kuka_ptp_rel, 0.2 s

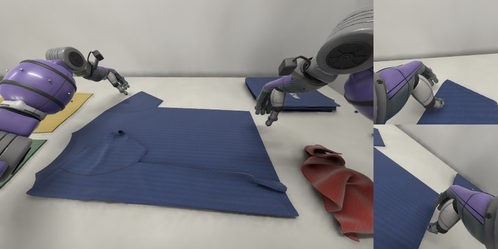R joints 101 61 -46 122 68 -100 53, 492 -240 903, -17 1 -98, 98 -5 -17, 46, tips 15 17 125, 21 77 126, 4 77 126, -13 77 121. L joints 99 40 -39 63 62 -65 32, 731 286 857, 10 -46 -88, -97 -26 2, 45, tips 15 -17 125, 21 -77 125, 4 -77 126, -12 -78 122. Torso joints 277. Base. Head 0 46. Camera 205 0 1160, 70 0 -72, 0 -100 0

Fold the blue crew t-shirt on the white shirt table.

R: GRIP(45.3)
L: PTP_REL {A1 5.50, A2 -4.38, A3 -4.02, A4 -3.59, A5 -3.44, A6 -3.21, A7 -6.13}
L: GRIP(45.3)
